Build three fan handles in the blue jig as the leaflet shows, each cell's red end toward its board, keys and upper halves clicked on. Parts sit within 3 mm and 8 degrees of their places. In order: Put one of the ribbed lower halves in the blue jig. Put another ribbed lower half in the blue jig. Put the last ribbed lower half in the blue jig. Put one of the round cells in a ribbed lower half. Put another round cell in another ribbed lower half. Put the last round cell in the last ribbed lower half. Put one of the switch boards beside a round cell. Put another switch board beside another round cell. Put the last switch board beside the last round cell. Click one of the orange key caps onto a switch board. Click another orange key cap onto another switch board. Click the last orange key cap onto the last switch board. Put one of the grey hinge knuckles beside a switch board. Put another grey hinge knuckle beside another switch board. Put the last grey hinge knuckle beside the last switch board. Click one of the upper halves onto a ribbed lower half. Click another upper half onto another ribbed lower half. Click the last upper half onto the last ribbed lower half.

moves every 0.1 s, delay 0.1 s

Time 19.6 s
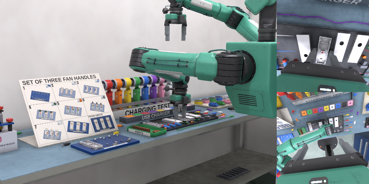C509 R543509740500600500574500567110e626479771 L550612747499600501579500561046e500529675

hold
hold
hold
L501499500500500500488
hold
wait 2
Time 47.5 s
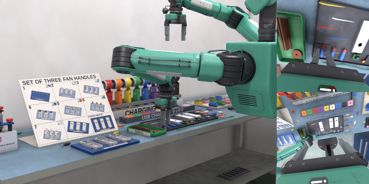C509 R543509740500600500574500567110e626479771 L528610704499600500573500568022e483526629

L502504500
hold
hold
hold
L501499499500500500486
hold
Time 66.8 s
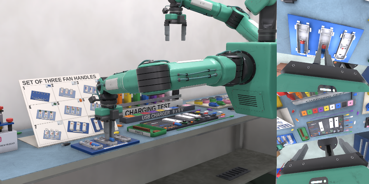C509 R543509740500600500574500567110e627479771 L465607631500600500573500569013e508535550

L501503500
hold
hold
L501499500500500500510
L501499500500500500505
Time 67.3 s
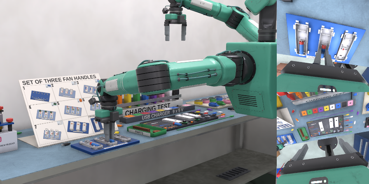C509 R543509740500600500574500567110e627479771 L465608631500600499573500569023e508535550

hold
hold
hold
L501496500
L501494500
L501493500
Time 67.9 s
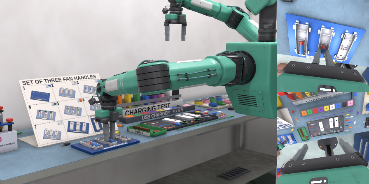C509 R543509740500600500574500567110e627479771 L465607631500600500573500569018e508535550

L502494500
L502496500
hold
L501499500500500500482
hold
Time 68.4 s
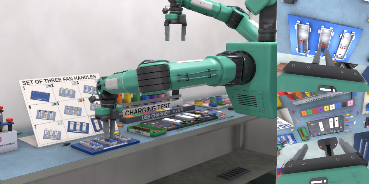C509 R543509740500600500574500567110e627479771 L465606631500600499573500569016e508535550

hold
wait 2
L501500500
L501502500
L501503499
L502503499
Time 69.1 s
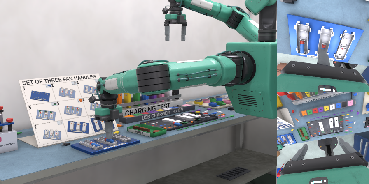C509 R543509740500600500574500567110e627479771 L465607631500600500573500569000e508535550

L502504499
L502505499
L501506499
hold
hold
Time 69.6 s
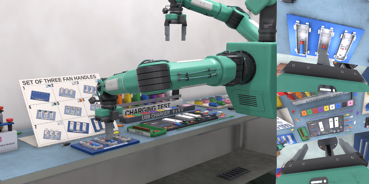C509 R543509740500600500574500567110e626479771 L465608631500600500573500569000e508535550

L502501500
L502498500
L502492500
L503487501
L506486505
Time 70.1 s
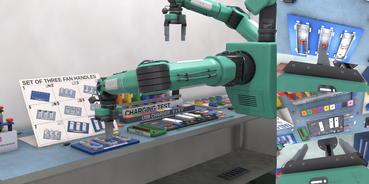C509 R543509740500600500574500567110e626479771 L465605631500600499573500568000e508535550

L511489510500500501522
L519493519
L528497528500500500500
L534499535
Re498500499 L538499539e480494526
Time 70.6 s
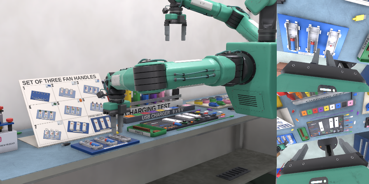C509 R543509740500600500574500567110e627479771 L476603643499600499573501569022e504535555

L540498541
L540497541
L542500541
L541499541
L540499541e479493549
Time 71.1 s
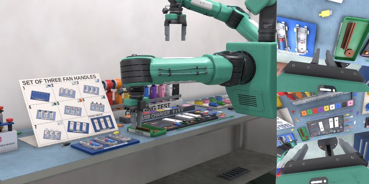C509 R543509740500600500574500567110e627479771 L497602665499600499573501569022e492531574

L541499541e481493554
L541499541e483492556
L541499541501501500500
L540499542
L540499541
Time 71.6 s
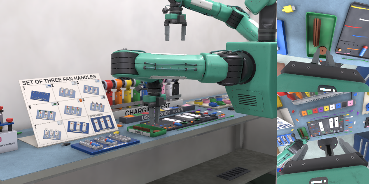C509 R543509740500600500574500567110e627479771 L517602688499600500573501568022e483528604

L540499541e498498563
L540499541e502496563
L538500538
L535502535
L528506528
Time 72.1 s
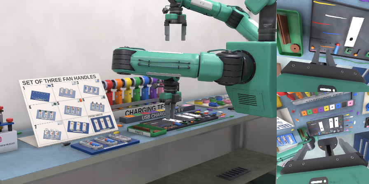C509 R543509740500600500574500567110e626479771 L537603709499600500573500568022e484528636

L522508522
L515508514
L509507508
L504504503
L502501501
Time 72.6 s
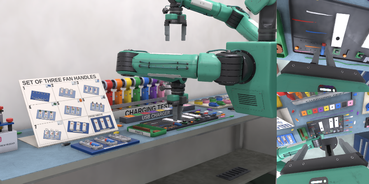C509 R543509740500600500574500567110e627479771 L544607717500600501573500568022e486531647

L501500500
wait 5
L500499499
hold
hold
hold
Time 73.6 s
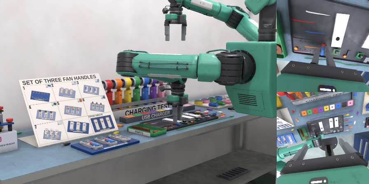C509 R543509740500600500574500567110e627479771 L543607717500600501573500568022e486531647

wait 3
L502503499
L502507499
L501508500
L501507500e502501504
L501505500e501499503
L501503500e501502502
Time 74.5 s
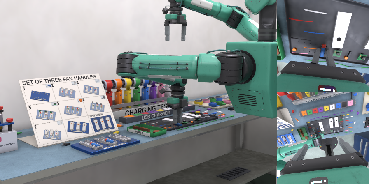C509 R543509740500600500574500567110e626479771 L544611717500600501573500568022e487532648

hold
hold
hold
hold
L501499499500500501487
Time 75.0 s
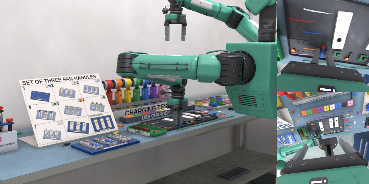C509 R543509740500600500574500567110e627479771 L544612717500600501573500568022e487533648

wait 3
L501499500500500500495
hold
hold
L501496500
L501492500
L501485499
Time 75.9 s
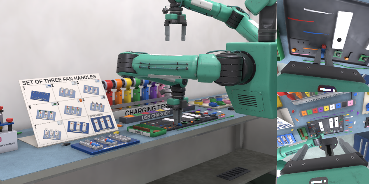C509 R543509740500600500574500567110e626479771 L544611717499600501573500568013e487532648

L500481498
L496480495
L492481490
L484486481
L477492473
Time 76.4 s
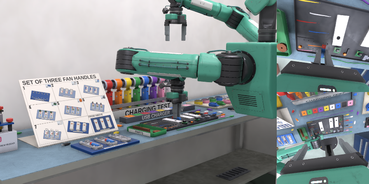C509 R543509740500600500574500567110e626479771 L541602714499600501573500568013e485527640

L471497466e491497453
L467499462e492498444
L465499460e496501442
L465499460499500500500e499502441
L465499460
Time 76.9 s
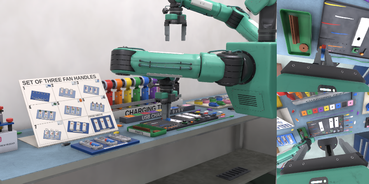C509 R543509740500600500574500567110e627479771 L524601694499600501573500568013e482527611

L465499460
L465499461
L465499461
L465499460
L465499460
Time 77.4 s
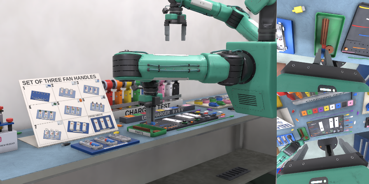C509 R543509740500600500574500567110e627479771 L505601673499600500573500568013e489530580

L465499461
L466499462
L468501464
L470503466
L476506472
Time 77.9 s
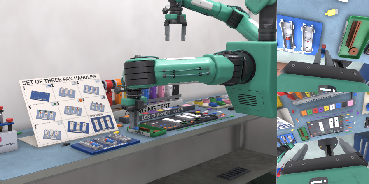C509 R543509740500600500574500567110e627479771 L487601652499600500573501568013e500533559

L482509479
L488509487
L494507492
L498504497
L500501499
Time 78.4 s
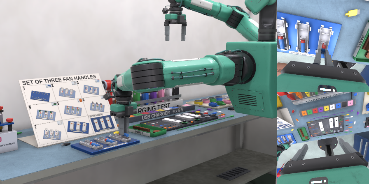C509 R543509740500600500574500567110e627479771 L479606643499600500573501568013e504534555

hold
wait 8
L502500501
L502502501500499501500
L501503500
L501503500
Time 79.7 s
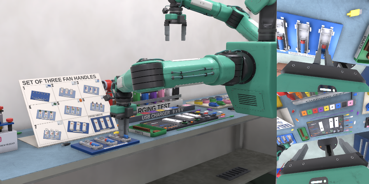C509 R543509740500600500574500567110e627479771 L479607643498600499573502569013e503534555

L501502500
L502501500
hold
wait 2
L501499500500500500510
L501499500500500500505
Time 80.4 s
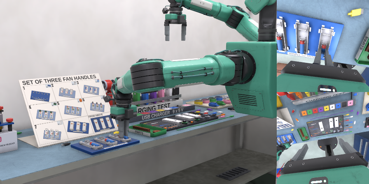C509 R543509740500600500574500567110e627479771 L479608643498600500573502569014e503534555

hold
hold
L501498500
L501496500
L501494500
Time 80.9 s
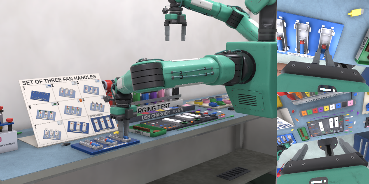C509 R543509740500600500574500567110e627479771 L479608643498600499573502569018e503534555

L502493500
L502494500
L501497500
hold
L501499500500500500482
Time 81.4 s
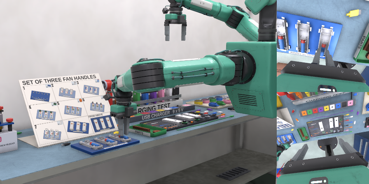C509 R543509740500600500574500567110e627479771 L479606643498600500573502569018e504534555

hold
hold
hold
hold
L501501499
L501502499
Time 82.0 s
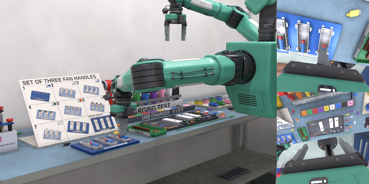C509 R543509740500600500574500567110e627479771 L479606643498600500573501569000e504534555

L501503500
L501504500
L501504500
L501505500
L501506500
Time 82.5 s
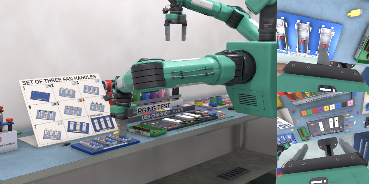C509 R543509740500600500574500567110e627479771 L479607643498600500573502569000e503534555

hold
hold
L502501500
L502498500
L502493500
L502487501
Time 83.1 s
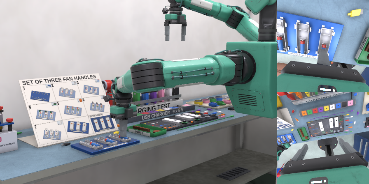C509 R543509740500600500574500567110e626479771 L479607643498600499573502569000e503534555

L506486505
L511489510500500500520
L519494519
L526497527
Re498501498 L533499533e480493530
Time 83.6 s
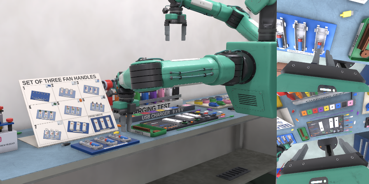C509 R543509740500600500574500567110e627479771 L486603651498600500573501569020e500534560

L537499537
L538497539
L539499540
L539500540
L539499540e482493554
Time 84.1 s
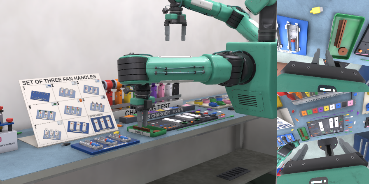C509 R543509740500600500574500567110e627479771 L503603670498600500573502569020e488530583

L539499539e485492556
L539498539e489496559
L539499540501501499500e493497561
L538499540
L538499540
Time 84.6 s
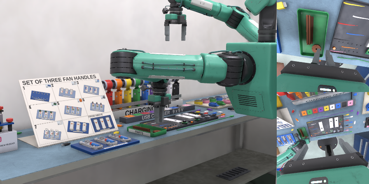C509 R543509740500600500574500567110e627479771 L523602692499600500573501568020e482527615

L538500540
L538499540e509500562
L538499539e512499559
L536499537e515501555
L533501533e515503547
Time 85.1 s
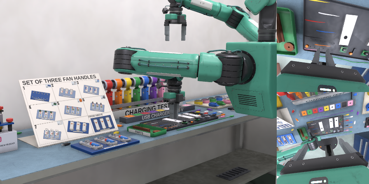C509 R543509740500600500574500567110e627478771 L544603716499600500573500568020e486528646

L527504527
L521507521
L514507514
L508507508
L504504503
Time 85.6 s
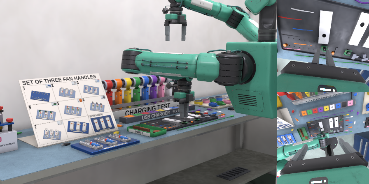C509 R543509740500600500574500567110e627479771 L553606726499600500573500568020e492530661

hold
L501500499
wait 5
L500499499
hold
hold
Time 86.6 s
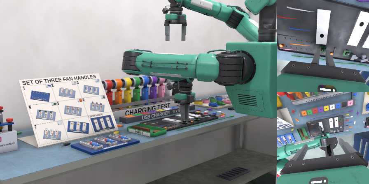C509 R543509740500600500574500567110e627479771 L554607726500600501573500568020e492531661

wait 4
L501502499
L501505499
L501506499
L501505500
L501504500
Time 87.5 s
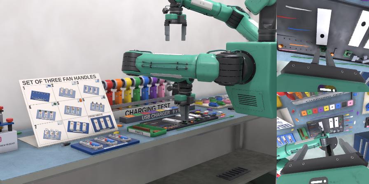C509 R543509740500600500574500567110e627479771 L554609726500600501573500568020e492532661

L501503500
hold
hold
hold
L501499499500500500488
hold
